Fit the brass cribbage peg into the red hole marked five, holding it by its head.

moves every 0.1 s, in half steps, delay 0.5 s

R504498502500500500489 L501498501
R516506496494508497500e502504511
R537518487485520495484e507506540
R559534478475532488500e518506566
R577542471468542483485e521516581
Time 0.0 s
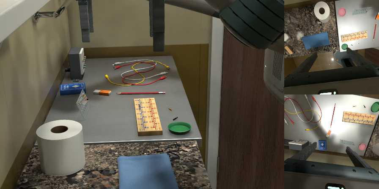C521 R451577589500600500504500400128e509543642 L506558487500600500496500600128e549529425

R590546467465548478500e521534584
R597546463464548473485
R599546462464548471500
R599544462464546468485
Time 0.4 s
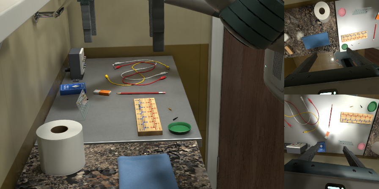C521 R454579587502600496497496400101e509543644 L506558487500600500496500600128e548529425

R599542462466546466500
R599542465467544462484 L504498502
R597544466469542461500
R593544468469542458485e536572562
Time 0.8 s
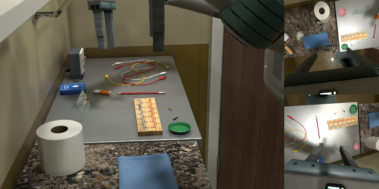C521 R469587581510596475469479407071e514548659 L506558487500600500496500600128e548529425

R589544466472540455500e541572561
R585544467472538452500e542568557
R579546470470534451500e541578547
R570546473472532450500e541580541
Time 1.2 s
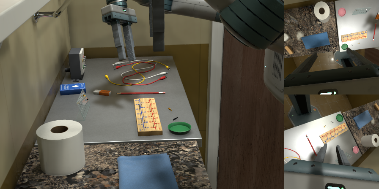C521 R486595575517586453440471425040e519560673 L506558487500600500496500600128e548529425

R565550472470526451500e543586537
R562556472469522455500
R555562473471514467500
R543564476477508478500
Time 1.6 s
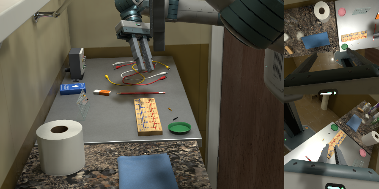C521 R501603569524571434418479447025e525572684 L506558487500600500496500600128e548529425

R527552482485502490500
R514530489
hold
hold
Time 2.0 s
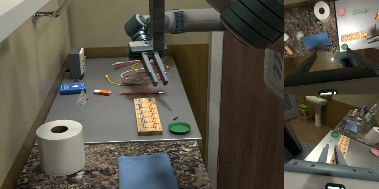C521 R512613564530550419407497463025e533586691 L506558487500600500496500600128e548529425

R503500500
hold
hold
hold
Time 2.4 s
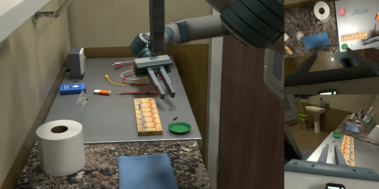C521 R516621561532541414406500465025e538597692 L506558488500600500496500600128e548529425

R504498502
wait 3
R505514490500500500492
R508528485500500500491
R508538482
R506536486
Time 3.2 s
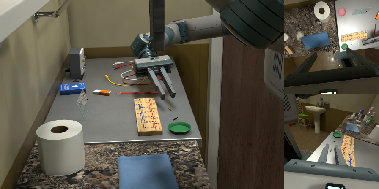C521 R517621561532541415406500465025e538597693 L506558487500600500496500600128e548529425

R503526492
R504518496
hold
hold
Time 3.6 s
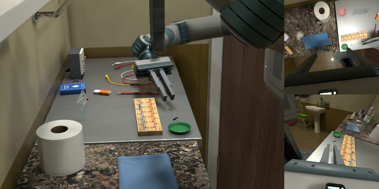C521 R517623560532541415406500465016e537598692 L506558487500600500496500600128e548529425

R503500500500500500500
hold
hold
R503500500500500500497
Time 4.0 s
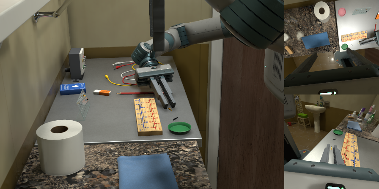C521 R518629558532541415406500465016e537602690 L506558487500600500496500600128e548529425

hold
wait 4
R501500499500500500497
hold
R501500499501500501497
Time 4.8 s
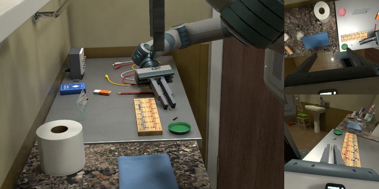C521 R518629558532540414406500465016e538602690 L506558487500600500496500600128e548529425

hold
R503500500501500501497
hold
hold
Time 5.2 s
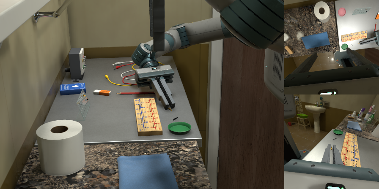C521 R518629558532540414406500465010e538602690 L506558487500600500496500600128e548529425

hold
R500480497504498502500
R500458494510498499500
R496440487523506484500
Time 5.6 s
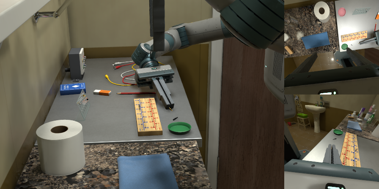C521 R518629558532541414406500465004e537602690 L506558487500600500496500600128e548529425

R495438483539516466500e444406470
R491444476548526452500e438396457
R490452471551532446500e439396450
R487464468551536446500e444404443
R488470467551540446500
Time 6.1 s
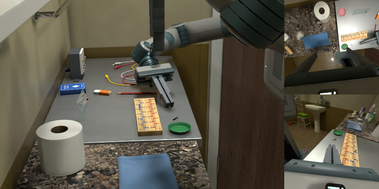C521 R518626558533542415407501464004e536600690 L506558488500600500496500600128e548529425

R486476464553542448500
R486480461552544451500
R484486460554546455500
R484488460555550456500
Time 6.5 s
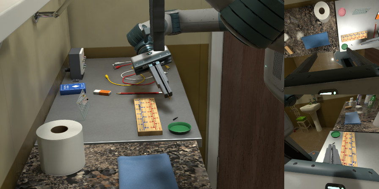C521 R516617554535555424407531480004e526583684 L506557487500600500496500600128e548529425

R484492460555552459500
R484494463554554461500
R486498461554554463500e480416403
R486500464553556466500
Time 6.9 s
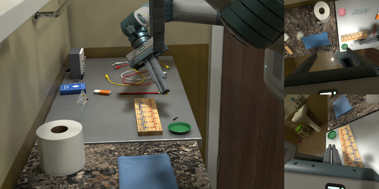C521 R513612548537566434422560517004e517567672 L506558487500600500496500600128e548529425

R486502464555558471500
R487504466555560473500
R490506469555562476500
R491508473552562479500
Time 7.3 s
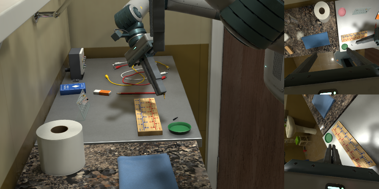C521 R510611541537576447450565558004e512552657 L506558487500600500496500600128e548529425

R492510474552564482500
R492514477550562483500
R491524476543554487500
R492536477534542493500
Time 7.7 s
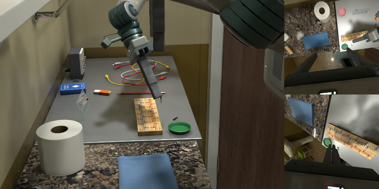C521 R507612534537584461488546588004e510538640 L506558487500600500496500600128e548529425

R495542486520526498500
R497536494
R500522500
hold
